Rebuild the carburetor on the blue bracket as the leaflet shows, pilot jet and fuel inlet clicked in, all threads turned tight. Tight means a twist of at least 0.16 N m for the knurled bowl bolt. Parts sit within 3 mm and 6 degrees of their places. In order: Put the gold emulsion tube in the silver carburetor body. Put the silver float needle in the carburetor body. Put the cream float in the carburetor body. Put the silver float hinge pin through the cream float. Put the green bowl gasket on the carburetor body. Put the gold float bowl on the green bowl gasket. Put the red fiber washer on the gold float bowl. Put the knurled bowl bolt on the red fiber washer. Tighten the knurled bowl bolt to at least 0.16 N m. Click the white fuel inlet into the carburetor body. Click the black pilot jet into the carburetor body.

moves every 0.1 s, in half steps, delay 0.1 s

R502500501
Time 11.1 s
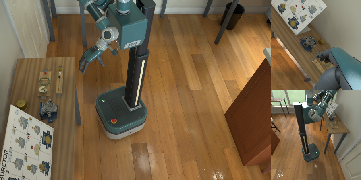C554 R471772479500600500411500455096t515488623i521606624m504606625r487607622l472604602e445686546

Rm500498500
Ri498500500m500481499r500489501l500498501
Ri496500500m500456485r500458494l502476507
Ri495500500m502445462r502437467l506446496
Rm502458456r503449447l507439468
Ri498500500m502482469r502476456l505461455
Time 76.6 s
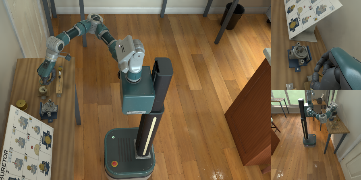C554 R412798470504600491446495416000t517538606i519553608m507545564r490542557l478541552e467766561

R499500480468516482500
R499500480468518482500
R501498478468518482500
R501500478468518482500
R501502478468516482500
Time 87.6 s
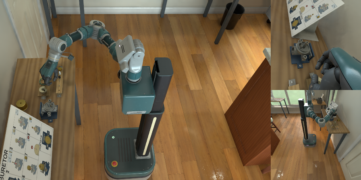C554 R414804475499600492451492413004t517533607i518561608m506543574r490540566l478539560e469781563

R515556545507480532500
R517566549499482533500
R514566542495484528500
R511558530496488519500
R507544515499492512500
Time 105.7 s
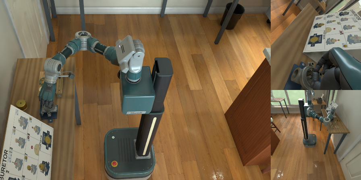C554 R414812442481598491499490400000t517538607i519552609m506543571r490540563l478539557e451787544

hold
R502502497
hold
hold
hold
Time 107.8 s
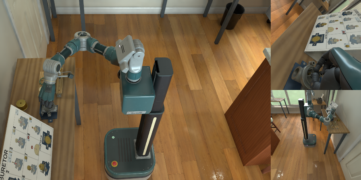C554 R414813443481598492500492400000t518537607i519554608m506543571r490540563l478539557e450786543

Rt500495501i499507500m500500502r500500502l500500502
Rt500496501
Rt500497500m500500502r500500502
Rt500497499m500500502l501500501
hold
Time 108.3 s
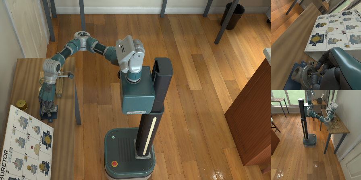C554 R414813443481598492500492400007t517531607i518562608m506543573r490540565l478539559e450786543

Ri500499499
Rt500502500
Rt500504500
R504492498
R503482500t500502500
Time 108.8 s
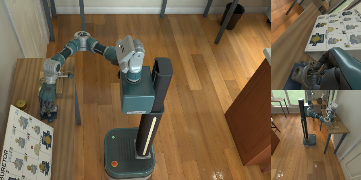C554 R414813443481598492500492400006t517532606i518561608m506543574r490540566l479539559e450786543

R497470508500498500500t500494500i499507500
R485464524502498497500t499489501i498512500
R474478548503498492500t498484502i498517501
R462506568505500489500t498488503i498513503
R455534581506498485500t499490503i499508503
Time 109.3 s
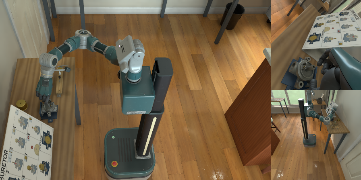C554 R410807449484599493501493400025t516520608i516576608m506543574r490540566l479539559e451784544

R453546584506498485500t499495502
R455548578508498486500
R458544573506498487500e507508507
R466538562505498489500e505502506
R474530548505500493500e502504501
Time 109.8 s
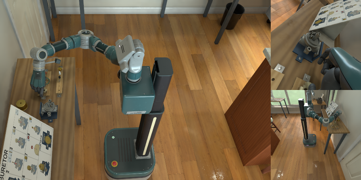C554 R399818470497600498502498400034t515513610i515581611m506543574r490540566l479539559e454788548

R484522530503500495500
R491518516
R497514508
R500510503
R503508500
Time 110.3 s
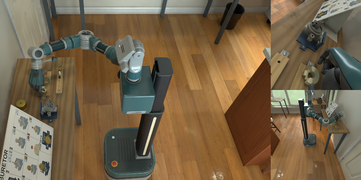C554 R395824477500600500503500400034t515513610i515581611m506543574r490540566l479539559e455789548

hold
R501502498
hold
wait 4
R502506497503492500500
R501514498502486501500
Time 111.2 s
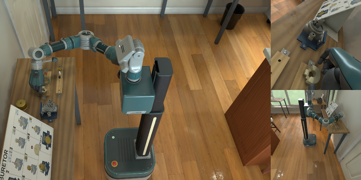C554 R395825477500600500503500400034t515513610i515581611m506543574r490540566l479539559e455789548

R500520497500486500500
R501520498500492500500
hold
R503504500
hold
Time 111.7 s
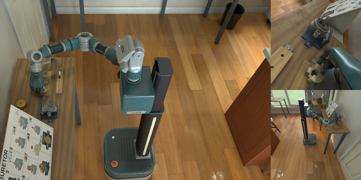C554 R395829477500600500511500401034t515513610i515581611m506543574r490540566l479539559e454791546

Rt501505496i501495496
hold
Ri501496498
Rt501504499i501496500
Rt500505500i500495500
Rt500502500i500498499
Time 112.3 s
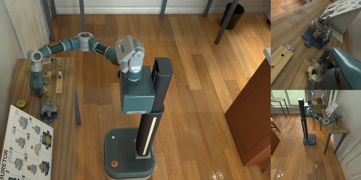C554 R395829477500600500511500401027t516518606i517576608m506543574r490540566l479539559e454791546

Rt500503499i500497498m500500497r500500497l500500498
hold
Rt500504499i500496499m500500497r500500497l501500497
Rm500500497r500500497
Rm500500497r500500497l501501498
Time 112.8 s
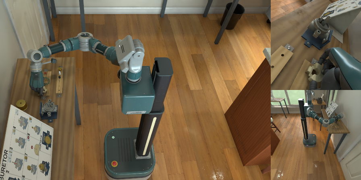C554 R395829477500600500511500401025t516519606i516575607m506543570r490540562l479539556e454791546

Rm500500497r500500497l500500498
hold
R502492497m500500497r500501498l500500498
R502480497
R509464484
R520450465m500501499r499501499l500501499
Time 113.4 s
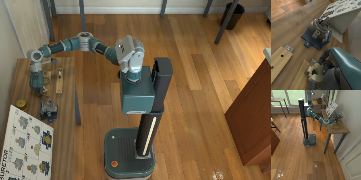C554 R395827477500600500511500401025t516519606i516575607m506543566r491541559l479540553e454791546

R530442440e483478483
R540440423500498497500e479474478
R544438414
R545438412
R542442412
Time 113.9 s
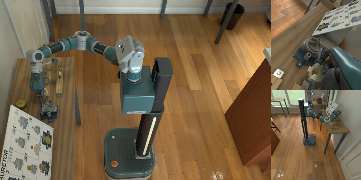C554 R402814462501600500512500401025t516519606i516575607m506544565r490542558l478541553e449785542

R543454415498500499500
R535478429
R525508454
R513528478
R506530492
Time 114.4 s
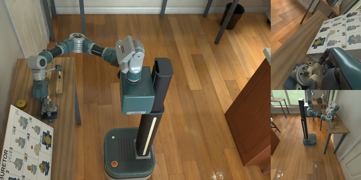C554 R411806443502600500512500401025t516519606i516575607m506544565r490542558l478541553e444782533

R502524497e504508505
R502516497
R501508498
R503504500
R503502500
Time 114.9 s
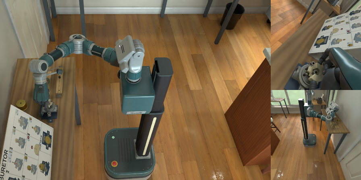C554 R412811442502600499512499401025t516519606i516575607m506544565r490542558l478541553e444784533

hold
hold
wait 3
R501504498498500506500
R501508498499500509500
R501510498
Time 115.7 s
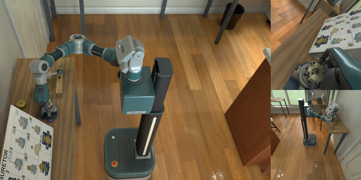C554 R411812443500600499512499401025t516519606i516575607m506544565r490542558l478541553e444785534

R502512497
R502508497499500502500
R503504500
hold
hold
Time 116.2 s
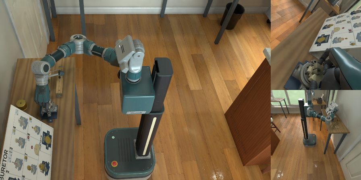C554 R411814443498600498512498401025t516519606i516575607m506544565r490542558l478541553e445786535

hold
Rt500502500i500498500
Rt500501500i500499500
Rt499499500i500501500
Rt499498500i500502499
